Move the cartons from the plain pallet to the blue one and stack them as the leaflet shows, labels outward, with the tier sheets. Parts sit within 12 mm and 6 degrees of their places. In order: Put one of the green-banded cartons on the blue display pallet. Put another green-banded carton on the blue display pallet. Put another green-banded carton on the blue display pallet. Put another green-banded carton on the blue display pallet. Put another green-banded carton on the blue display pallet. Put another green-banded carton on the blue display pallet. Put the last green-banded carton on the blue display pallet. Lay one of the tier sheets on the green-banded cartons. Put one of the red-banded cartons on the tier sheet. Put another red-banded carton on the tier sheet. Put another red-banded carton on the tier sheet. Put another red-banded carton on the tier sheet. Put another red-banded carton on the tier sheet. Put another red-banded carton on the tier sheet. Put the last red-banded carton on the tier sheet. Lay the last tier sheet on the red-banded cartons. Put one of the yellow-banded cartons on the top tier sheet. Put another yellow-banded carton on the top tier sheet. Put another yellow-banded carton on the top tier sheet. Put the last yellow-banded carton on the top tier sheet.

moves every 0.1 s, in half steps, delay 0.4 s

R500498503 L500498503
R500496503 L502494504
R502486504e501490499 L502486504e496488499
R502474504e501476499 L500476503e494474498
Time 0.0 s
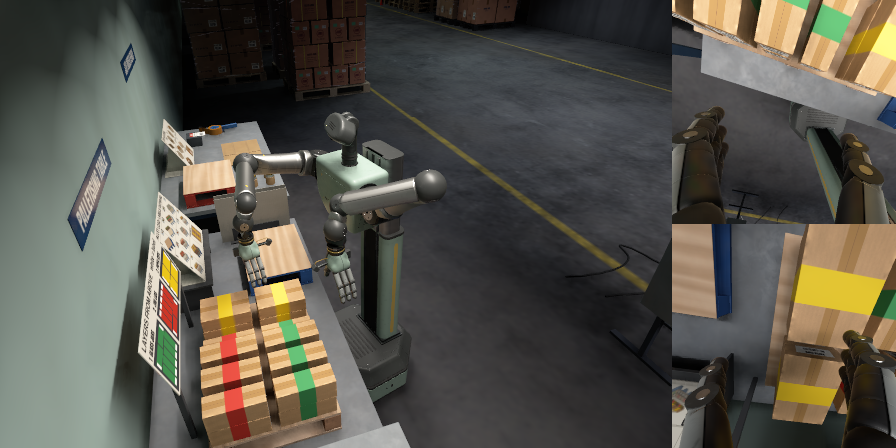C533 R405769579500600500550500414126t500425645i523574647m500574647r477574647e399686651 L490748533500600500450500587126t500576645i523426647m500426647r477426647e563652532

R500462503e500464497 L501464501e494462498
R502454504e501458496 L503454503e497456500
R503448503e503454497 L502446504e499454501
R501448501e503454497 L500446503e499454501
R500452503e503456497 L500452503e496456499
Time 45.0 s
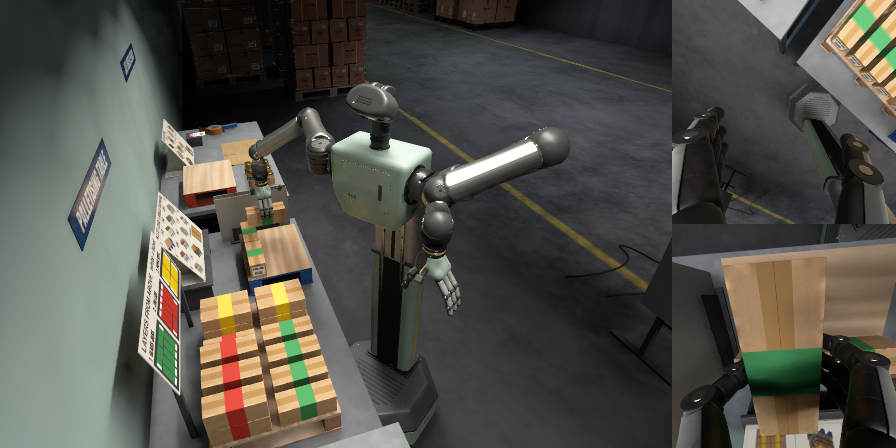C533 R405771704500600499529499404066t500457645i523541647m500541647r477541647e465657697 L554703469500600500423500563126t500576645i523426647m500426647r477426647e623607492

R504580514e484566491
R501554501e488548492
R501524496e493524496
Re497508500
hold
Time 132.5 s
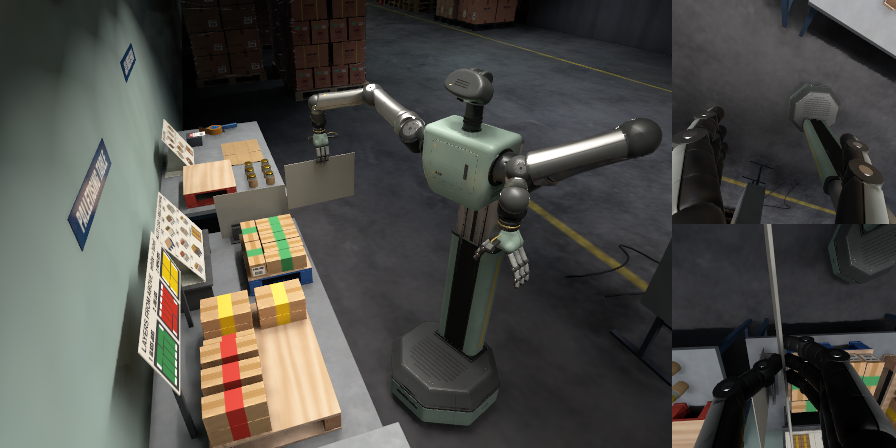C533 R472731757501600498535498407000t500491644i523506646m500506646r477506646e538641729 L610703496500600500440500580126t500576645i523426647m500426647r477426647e683608502

R505504449515468513500i500488495m500486494r500488494
R502504446514468515500
R502502443514468515500
R499502443512468516500
R495502445512468516500
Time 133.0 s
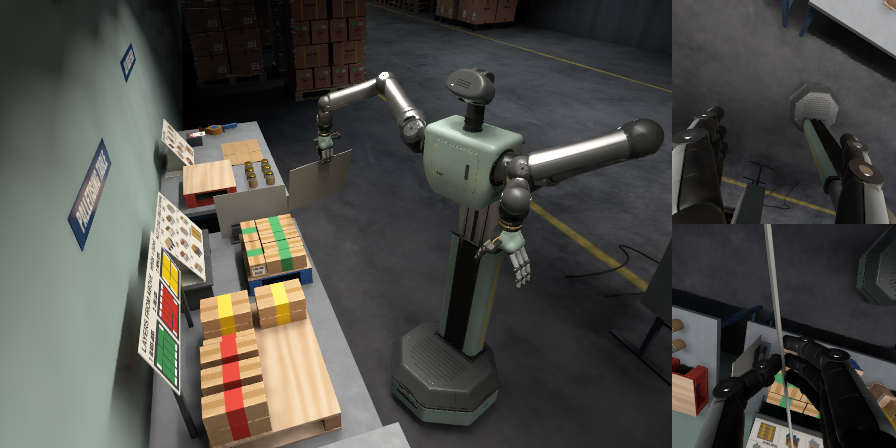C533 R474728743489598514562518424000t500491644i523506646m500506646r477506646e552629731 L611703496500600500440500580126t500576645i523426647m500426647r477426647e683608502

R490504445511470518500
R485504444510468519500
R480504445510468519500
R478504446510468519500
R474504445507468519500e503518508
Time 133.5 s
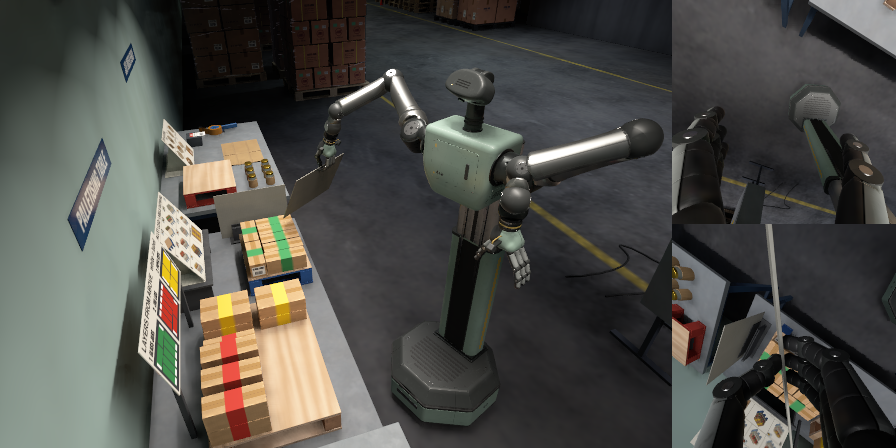C533 R473729728470593520578536449000t500491644i523506646m500506646r477506646e558628731 L611703496500600500440500580126t500576645i523426647m500426647r477426647e683608502

R470506447506468521500e501522508
R463510446503468521500e493524507
R460516449503468521500e485528505
R453528448501468523500e476534506
R449538449501468523500e465540504
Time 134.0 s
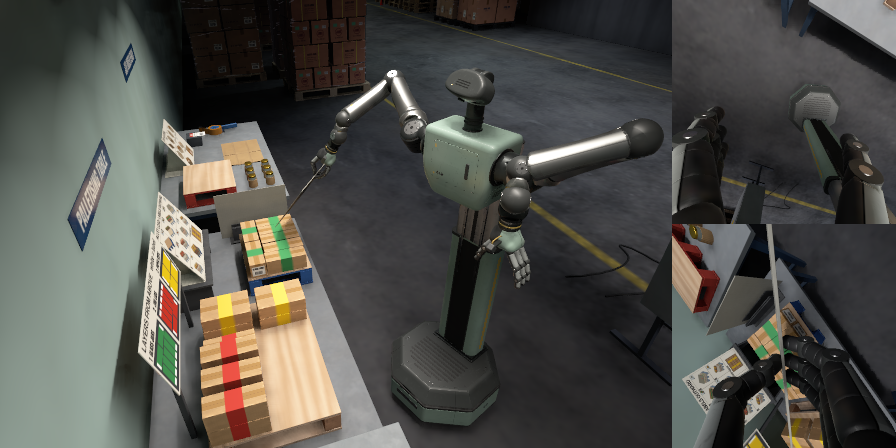C533 R465731713448584515581554477000t500491644i523506646m500506646r477506646e559631733 L611703496500600500440500580126t500576645i523426647m500426647r477426647e683607502

R443544452500468521500e456544501
R438548456497468521500
R435546459497470521500
R436542464497472519500
R444534472497476516500
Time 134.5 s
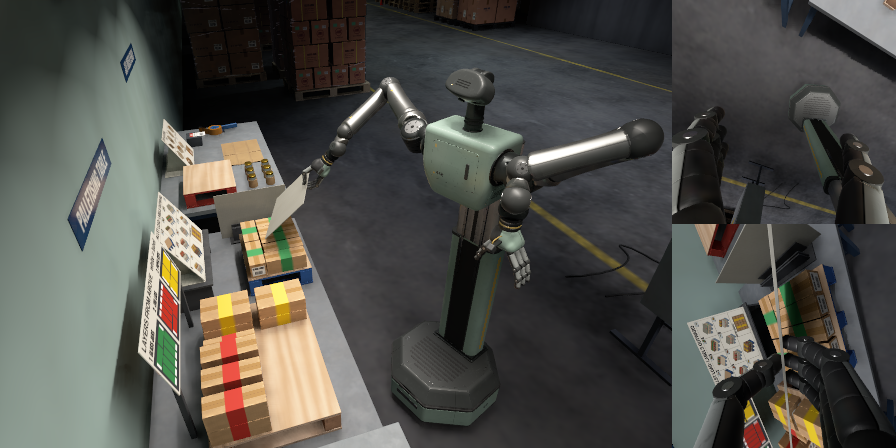C533 R454737700432574501574568499000t500491644i523506646m500506646r477506646e553638734 L611703496500600500440500580126t500576645i523426647m500426647r477426647e683608502

R459524480497482513500
R480512490498490509500
hold
hold
hold
